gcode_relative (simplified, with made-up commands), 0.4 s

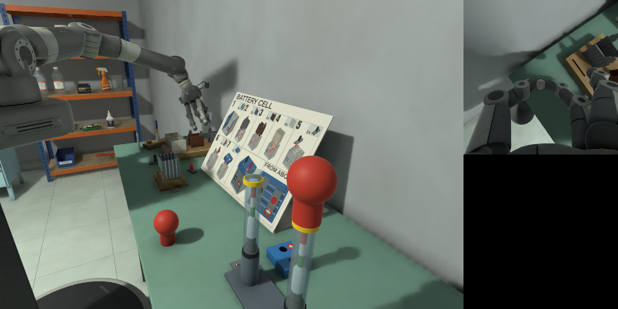R 803 15 87, 16 -47 -86, -93 -38 3, 16, tips 0 -21 175, 30 95 176, 0 18 178, -30 94 176. Base. Camera -170 -787 400, 77 52 -37, 56 -83 1

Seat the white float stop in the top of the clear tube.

G91 G1 X-26.7 Y-26.1 Z79.8 A0.0 B0.0 C-0.8 S0.9
